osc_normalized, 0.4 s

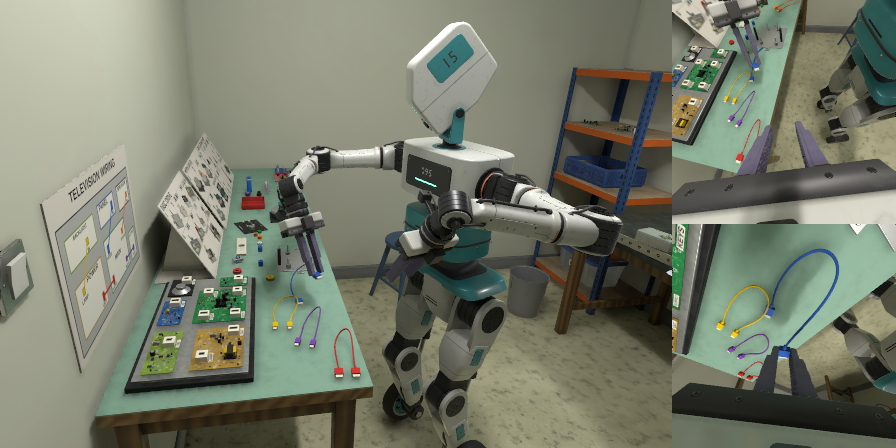R 507 -33 958, -9 49 -87, -98 -18 0, 20. L 423 261 1068, 0 -57 -82, -100 0 0, 42. Base. Camera 1017 1001 1565, -45 -81 -37, -88 48 2

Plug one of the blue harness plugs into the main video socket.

[-0.020, 0.076, 0.274, -0.291, -0.113, 0.537, 0.99, 0.069, -0.156, -0.087, 0.000, 0.000, 0.000, 0.35, 0.000, 0.000, 0.000]
